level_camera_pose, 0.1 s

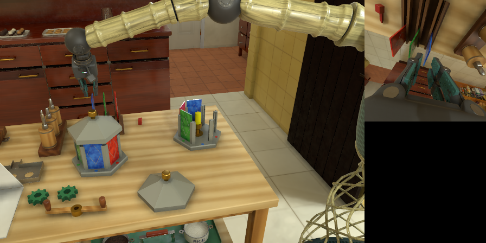R -356 481 1098, -8 90 42, -98 1 -22, 24. Camera 641, 0 50 87, 100 0 0
R411620524492590542402501478024

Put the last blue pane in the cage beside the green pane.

R411621525491590542402501478024
